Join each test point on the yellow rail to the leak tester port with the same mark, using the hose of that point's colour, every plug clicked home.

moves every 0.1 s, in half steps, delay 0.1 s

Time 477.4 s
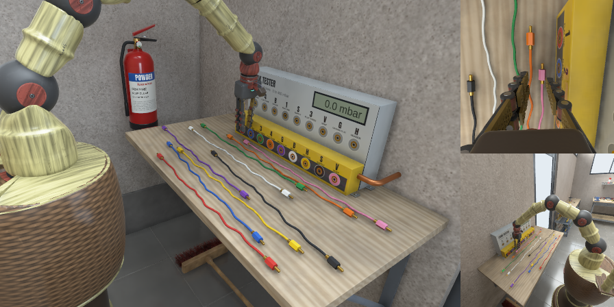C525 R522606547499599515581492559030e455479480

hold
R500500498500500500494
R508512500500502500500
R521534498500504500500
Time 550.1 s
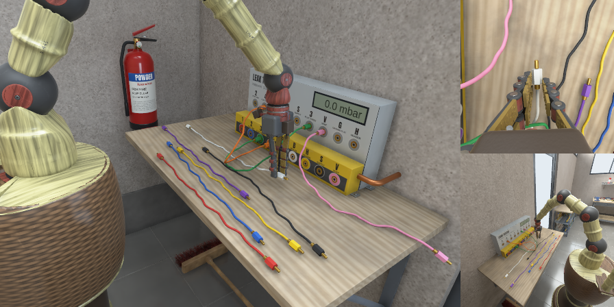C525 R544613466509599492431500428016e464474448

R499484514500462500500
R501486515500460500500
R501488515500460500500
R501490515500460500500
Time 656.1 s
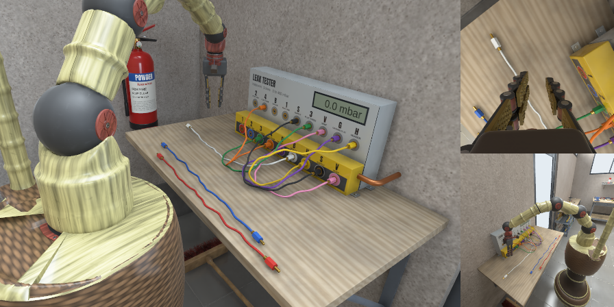C525 R488593572499599513600499509030e464485466

R414540559502462502500
R414540559502464500500
R421536553502468500500
R435528543502472500500
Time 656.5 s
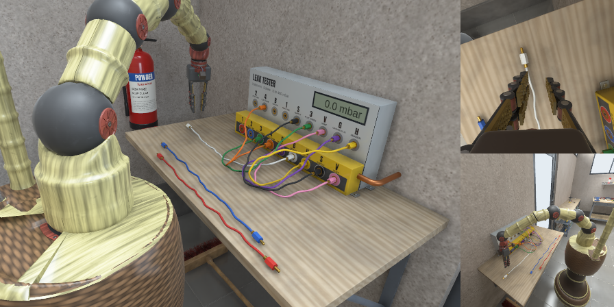C525 R470602584496599512594500535030e457498476

R458516526502482500500
R482504508502492500500
hold
hold
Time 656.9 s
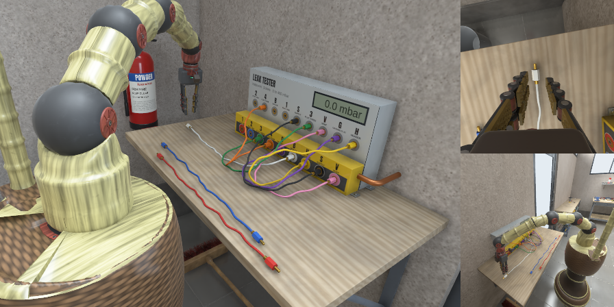C525 R462606590494599512589500545030e453506481

R501496496
R501510494502498500500
R503534486502496500500
R504560480500494502500
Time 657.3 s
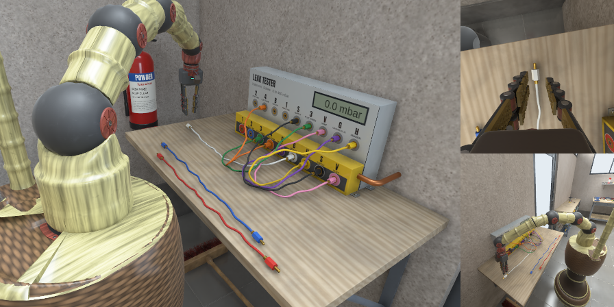C525 R462608589494599513589500546030e453506481

R504572482500494502500
R503568488
R500548492
R501520496502500498500
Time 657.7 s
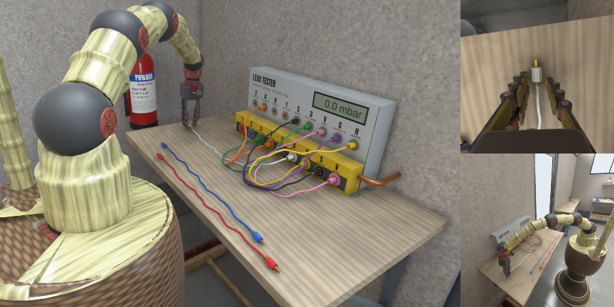C525 R463622587493599512587501549030e454512482

hold
hold
hold
R501500496500500500470
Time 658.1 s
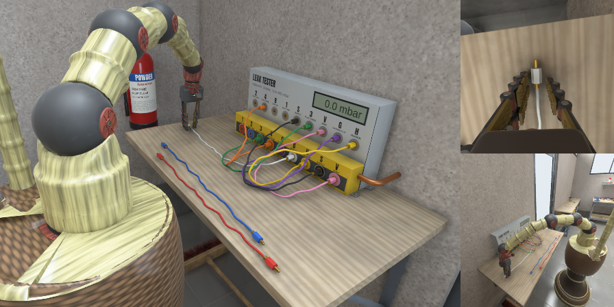C525 R463624587493599513587500549030e454513482

hold
hold
hold
R501500496
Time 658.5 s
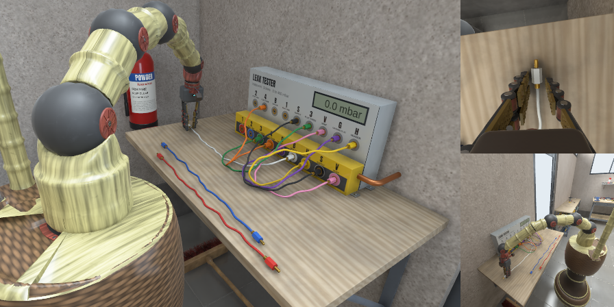C525 R463624587493599512587500549025e454513482

hold
hold
hold
hold
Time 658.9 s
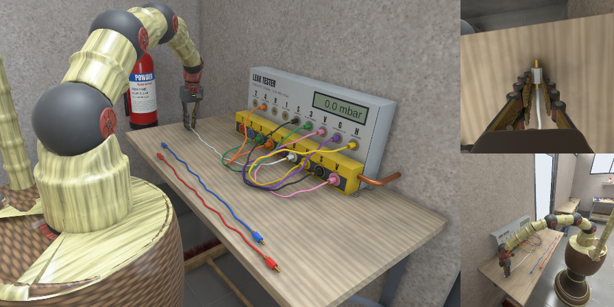C525 R463624587493599512587500549017e454513482

hold
hold
hold
hold
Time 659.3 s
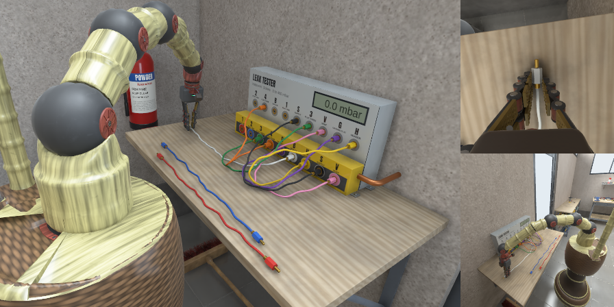C525 R463624587493599512587500549016e454513482

hold
R501472496500502500500
R503444495500506500500
R515418489502518500500
R529416478500530500500
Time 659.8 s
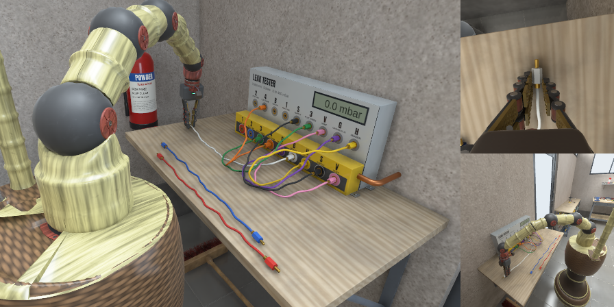C525 R463620587493599512588500547016e454510481

R550424466500538500500
R565436457498540500500
R572444452498540500500
R574444452498538500500
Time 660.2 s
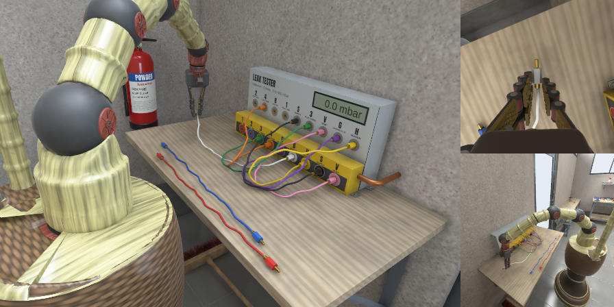C525 R472605581496599514597500524016e457497475

R574444452500538500500
R574444452500538500500
R574444451498540500500
R574444452498538500500
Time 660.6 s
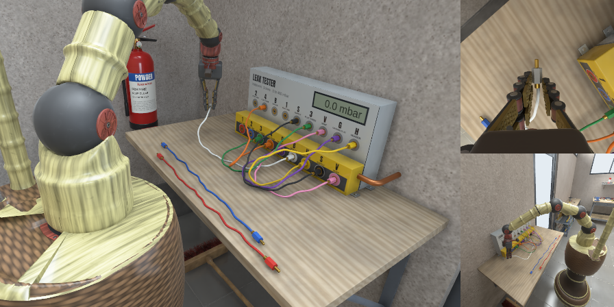C525 R488594572500599515600501497016e463486467

R576448453498538500500
R576450453498538500500
R576460449498540500500
R578468449500540498500
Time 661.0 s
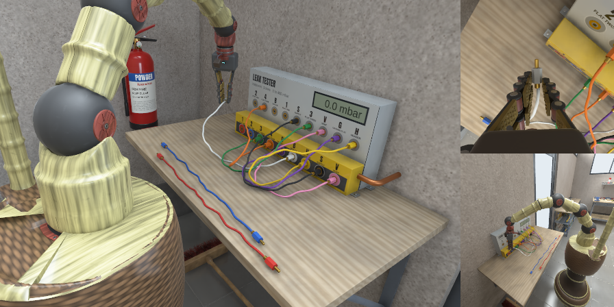C525 R503584563504599514595501469016e468479460

R581478448500538498500
R583486446500538500500
R585496447498538500500
R584504451498538500500
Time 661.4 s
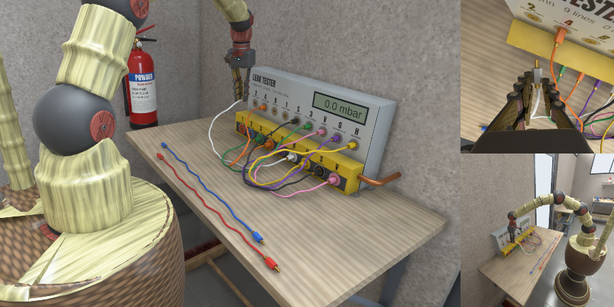C525 R520580552507599512583501444016e474475454

R575522465498540498500
R565538483500538498500
R547548500500528498500
R530546511500518500500
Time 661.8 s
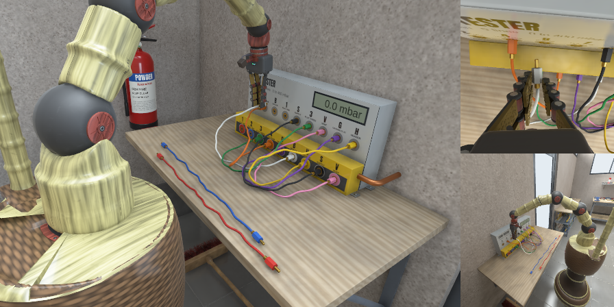C525 R536584546511599509564500423016e481479453

R513526507
hold
R499494496502500498500
hold
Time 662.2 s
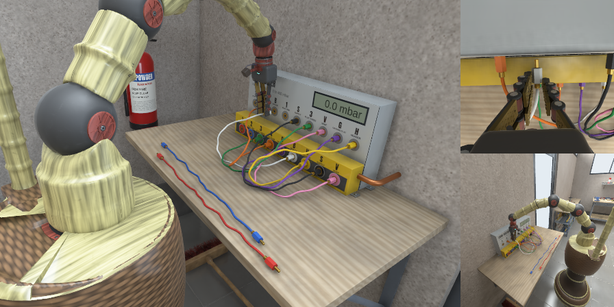C525 R540591548511599508558500418016e484484456

hold
hold
R504494499500498500500
R508492500
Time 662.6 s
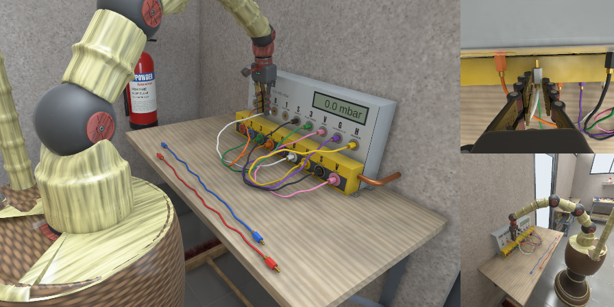C525 R540591548512599508557500418016e484484456

R512492503500498502500
R513496505
R515498507500500500500
R515494507
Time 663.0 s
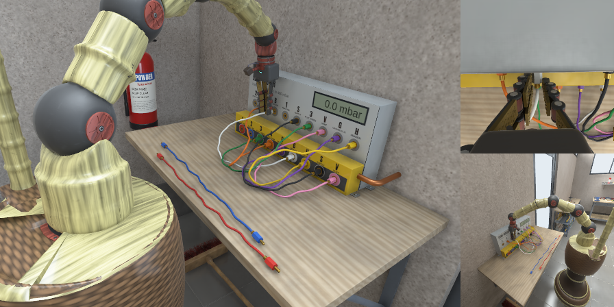C525 R542591549510599508558500419016e485486458

R511494504503500497500
hold
hold
hold
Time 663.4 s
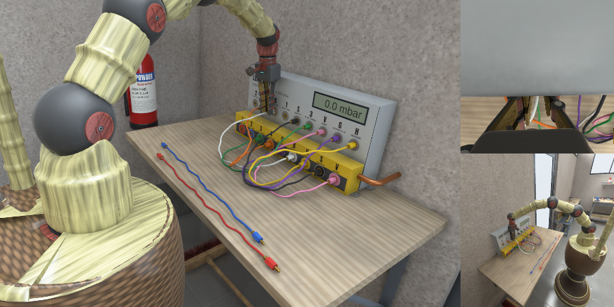C525 R544591550511599508558500419016e486488458

R511492504
R518490510503498497500
R526488514505498495500
R531486519506498491500
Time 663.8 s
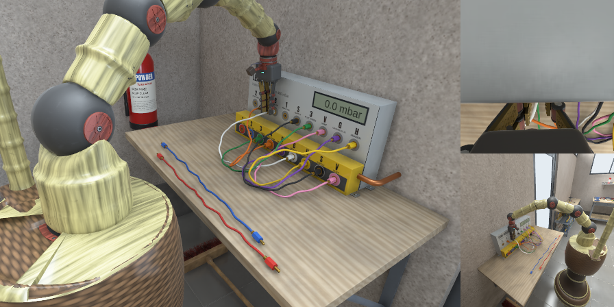C525 R544591550510599507559500419016e487489459

R534484522508500490500
R538482525
R538480525510500490500
R536482522
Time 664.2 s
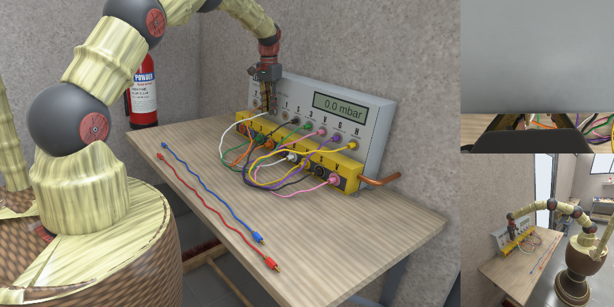C525 R545591551511599507559499419016e488492461

R525484516510500492500
R515488507508502493500
R504492501505502497500
R497494495502502498500
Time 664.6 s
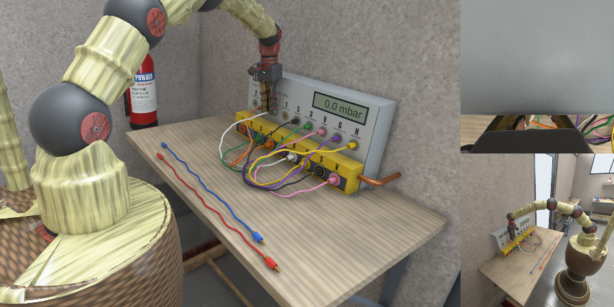C525 R545591551510599507559500420016e488491460

R497496493
hold
hold
R497496493500502498511
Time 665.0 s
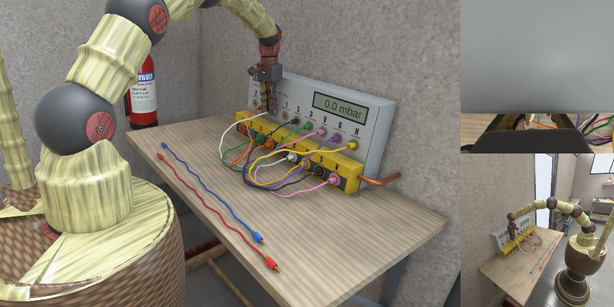C525 R545591551510599508559500419016e487489459

hold
hold
hold
hold
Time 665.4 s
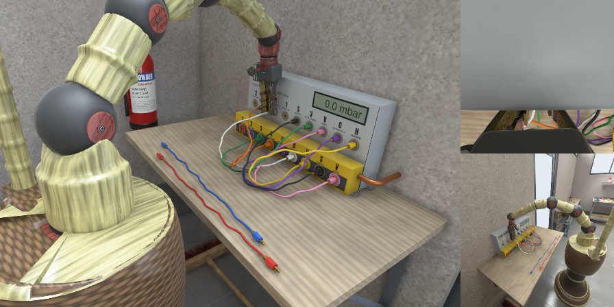C525 R545591550511599508559500419023e487488459

hold
R497482497
R493454492
R480432488500490500503
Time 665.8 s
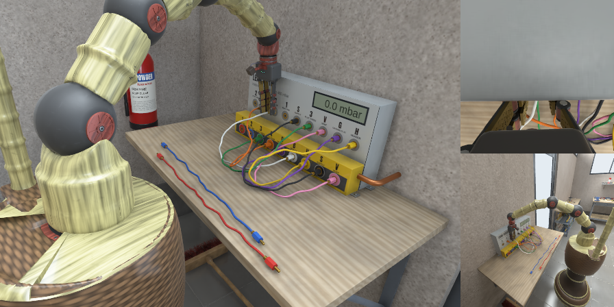C525 R544589550511599508559500419027e486488458

R460432479500476500500
R436454476500464500500
R416480480500460502500
R407502484500458502500
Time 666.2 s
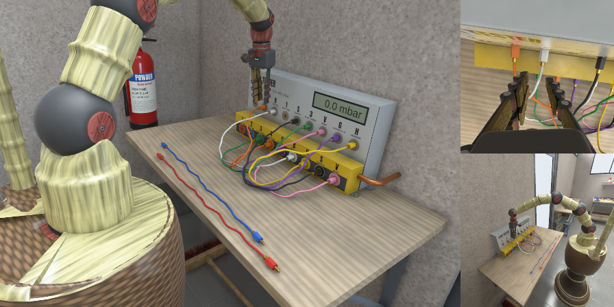C525 R534578546510599510572500431030e481477453

R403510485498458502500
R403510485500460502500
R403510485500460502500
R405514484500460500500
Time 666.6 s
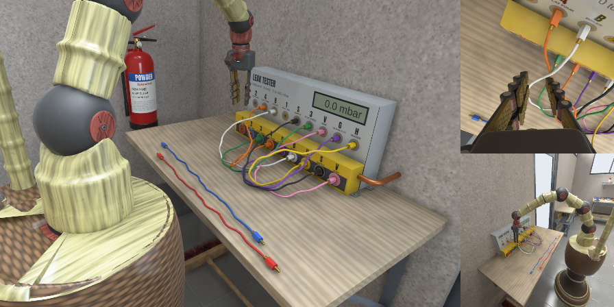C525 R514581544506599512589500455030e472470448

R405518484500458502500
R407522484500458502500
R407526484500460502500
R409528485500460502500
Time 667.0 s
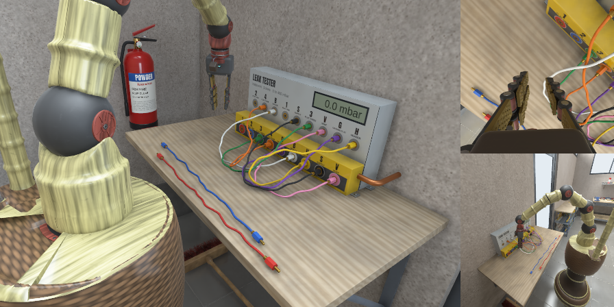C525 R495586541503599513599500483030e464466446

R409532485500460502500
R409532486500458500500
R409534486500458500500
R409534486500460502500
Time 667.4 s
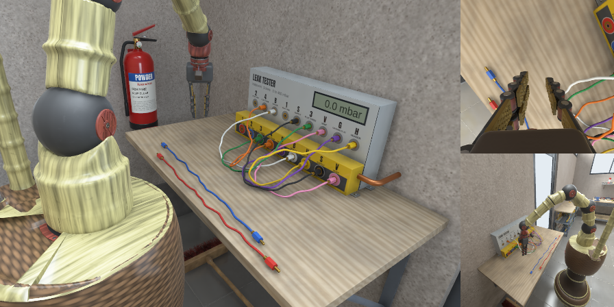C525 R476593539499599513599499513030e457466445

R409534485500460502500
R411532485500460502500
R409532485500458500500
R417530486500462500500
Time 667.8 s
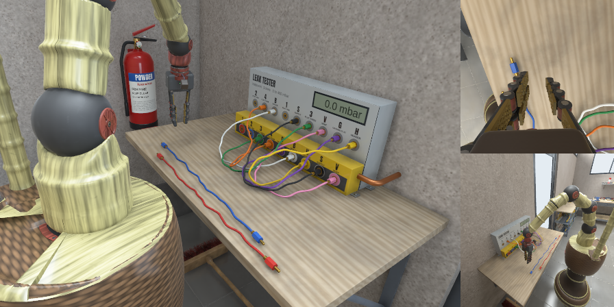C525 R457601537495599511591500541030e450467447

R433524488500470502500
R459514493500480502500
R482504496
hold
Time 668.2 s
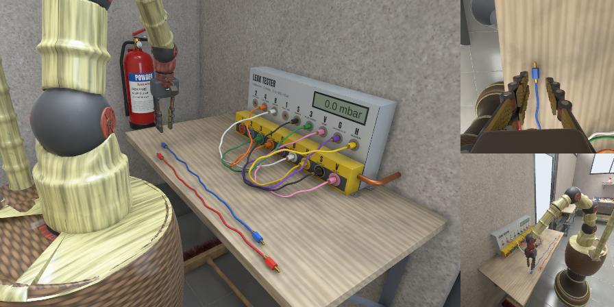C525 R445606535494599509582500558030e444468449

hold
hold
hold
R499494496
hold
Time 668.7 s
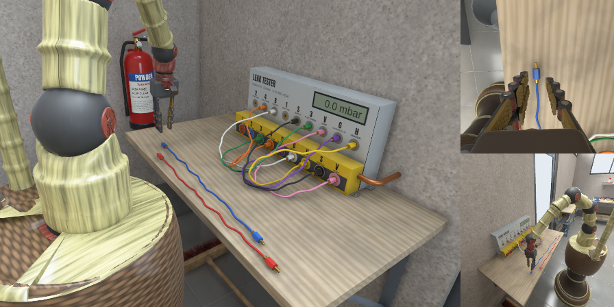C525 R445606535493599509582500558030e444469449

hold
hold
R504522491
R505548485
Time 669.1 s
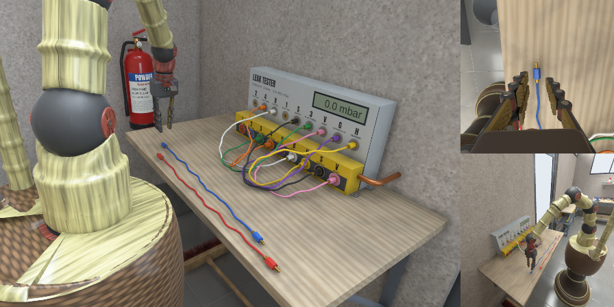C525 R445606535493599510582500558030e444468449

R506574481500502500500
R507576487
R504560489
R501534494
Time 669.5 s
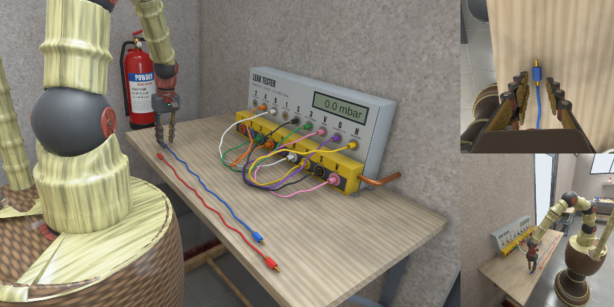C525 R446621532493599509582500557030e445474453

R501510496
hold
hold
R500498498500500500470
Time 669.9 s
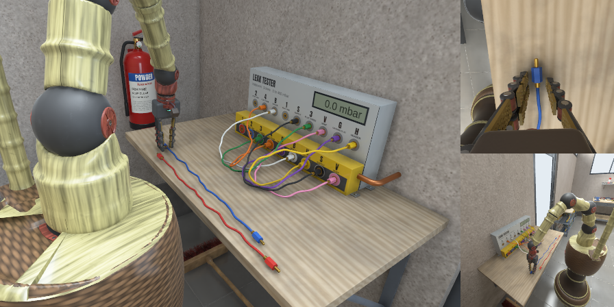C525 R446624532493599510582500557030e445477455

hold
hold
Re501496515
hold
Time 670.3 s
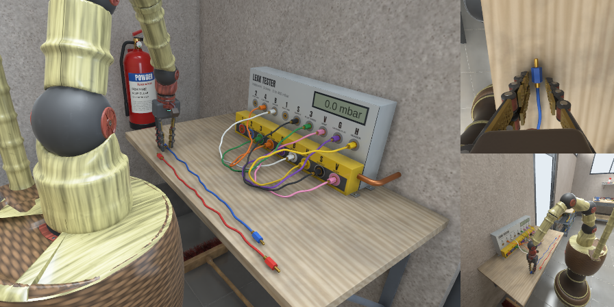C525 R446624532493599509582500557024e445477455

hold
hold
hold
hold
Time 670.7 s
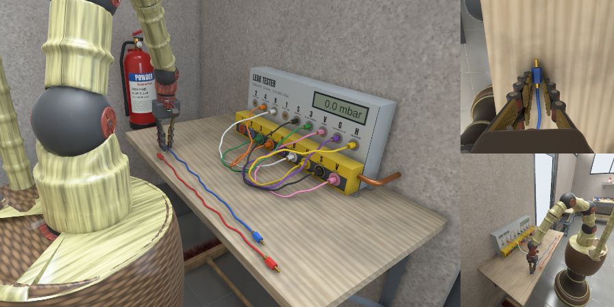C525 R446624532493599510582500557017e445477456

hold
hold
hold
R500468498500504500500
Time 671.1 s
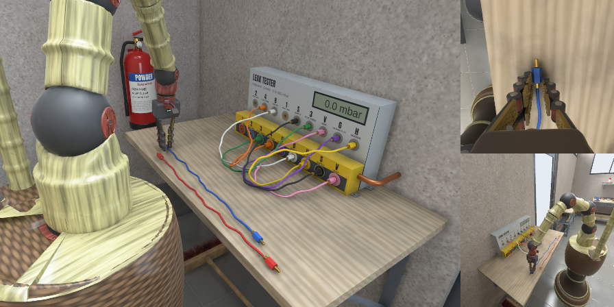C525 R446624532493599510582500557016e445477456

R500440498500510500500
R510422502502522500500
R522430501500532500500
R541440507500540500500
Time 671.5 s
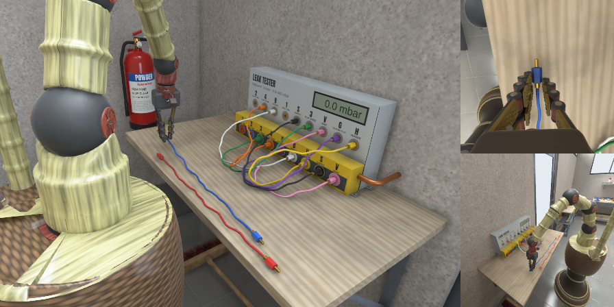C525 R447613532494599511588500548016e445471451

R554448516500542500500
R562454517500540500500
R564454516500540500500
R565454514500540500500
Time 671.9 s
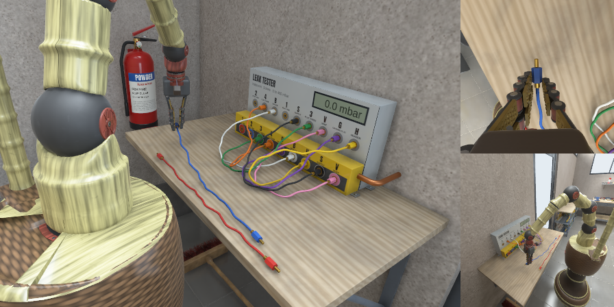C525 R459603536497599512598500521016e449467448

R565454514498542500500
R564456516500540498500
R564456516500540498500
R565456514500540500500
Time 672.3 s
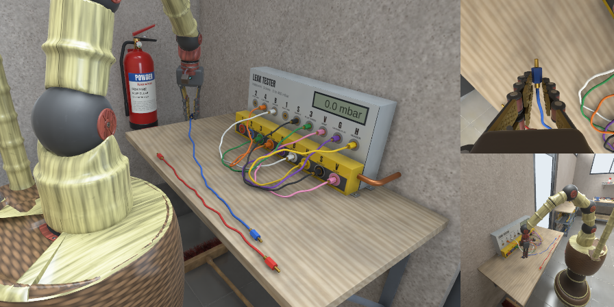C525 R472595539501599512600500492016e453466447

R564454516500540500500
R564456516500540498500
R566458516500542498500
R566462516500542500500
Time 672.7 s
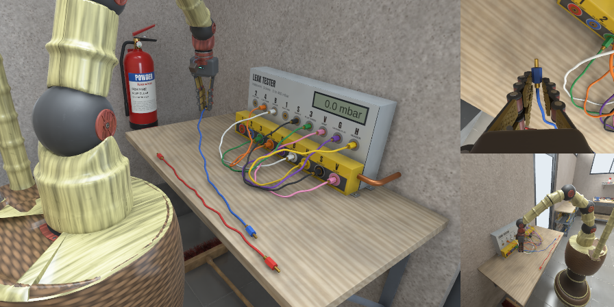C525 R485586543504599511593500463016e458465447

R566466516500540500500
R568474517500540498500
R570482517500540498500
R570498517500540500500
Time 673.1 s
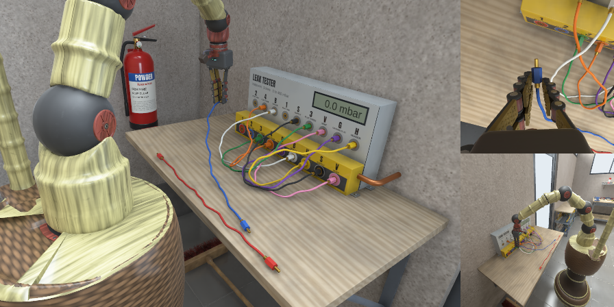C525 R499580547507599509578500438016e463468449

R570516515500538500500
R559550513500532498500
R543580509500524498500
R520604502502512498500
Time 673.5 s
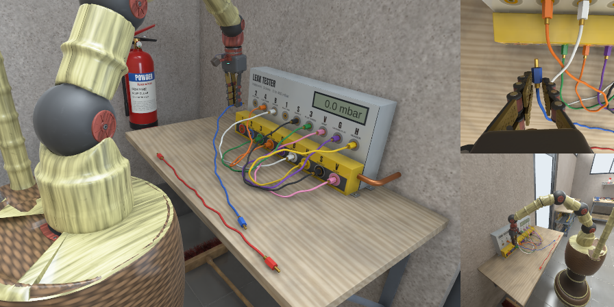C525 R513587551509599506560500420016e470475456

R507608497502504498500
R508598493
R516584493
R519564496
